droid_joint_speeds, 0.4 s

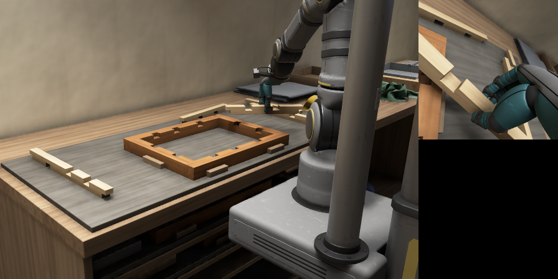R joints 45 2 10 124 1 16 0, 417 -234 88, 4 0 -100, 81 -59 4, 15, tips 13 25 104, 19 52 106, 3 53 105. Torso joints 482. Base. Camera -353 776 415, 67 -67 -32, -71 -71 2

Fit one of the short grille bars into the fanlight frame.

[0.21, 0.07, 0.04, -0.07, 1.56, 0.65, -2.48, 1.00, 0.000, 0.000, 0.000, 0.000, 0.000, 0.000, 0.000, 0.000, 0.000, 0.000, 0.000, 0.000, 0.000]
